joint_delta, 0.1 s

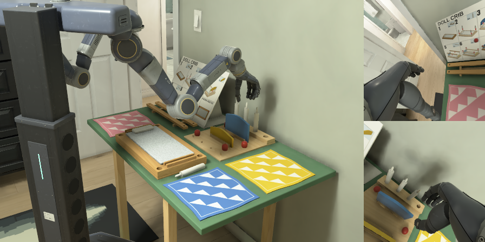R joints 57 43 -27 79 19 -80 3, 517 -529 222, -1 1 -100, 87 -50 -1, 46, tips 15 16 125, 21 77 125, 4 77 125, -13 78 122, -28 80 109. L joints -9 49 -5 91 -5 -103 11, 583 110 336, 2 1 -100, -100 -1 -2, 96, tips 15 12 123, 21 -106 124, 4 -106 125, -13 -107 122, -28 -104 102. Torso joints 632. Base. Camera -1029 -873 783, 85 35 -40, 38 -93 0

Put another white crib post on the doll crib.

R465566490390496549539501t500500500r500500499l500500500 L500501500500500499500500 B500500500
